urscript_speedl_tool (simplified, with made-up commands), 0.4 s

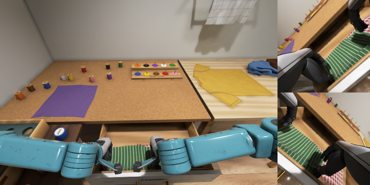R 64 507 204, 0 99 -13, -2 13 99, 26, tips 15 26 125, 21 67 125, 4 68 125. L -124 513 200, 0 99 -13, 2 -13 -99, 26, tips 15 -26 125, 21 -68 125, 4 -67 125. Base. Head 0 40. Camera 1260, 0 64 76, 100 0 0

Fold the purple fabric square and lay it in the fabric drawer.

right: speedl(in_tool([-0.001, 0.020, -0.113, -0.26, 0.00, 0.00]), a=5)
right: rq_move(184)
right: set_thumb([0.000, 0.000, 0.000])
right: set_index([0.000, 0.000, 0.000])
right: set_middle([0.000, 0.000, 0.000])
left: speedl(in_tool([-0.001, -0.019, -0.122, 0.24, 0.01, 0.00]), a=5)
left: rq_move(185)
left: set_thumb([0.000, 0.000, 0.000])
left: set_index([0.000, 0.000, 0.000])
left: set_middle([0.000, 0.000, 0.000])
set_base([0.000, 0.000, 0.000])
set_head([0.00, 0.00])
